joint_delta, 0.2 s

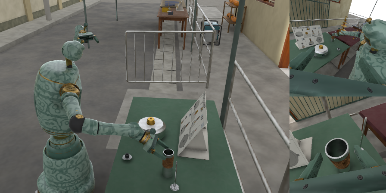R joints 90 90 -90 88 -148 37 51, 569 -678 154, 73 -42 -54, -50 -87 0, 79. L joints 39 83 40 123 -50 84 142, 293 248 533, 24 -94 -24, -97 -24 -2, 110. Torso joints 208. Base. Camera 157 -1676 1048, 25 85 -46, 96 -28 0

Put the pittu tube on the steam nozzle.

R481458492435503459522500 B500500500
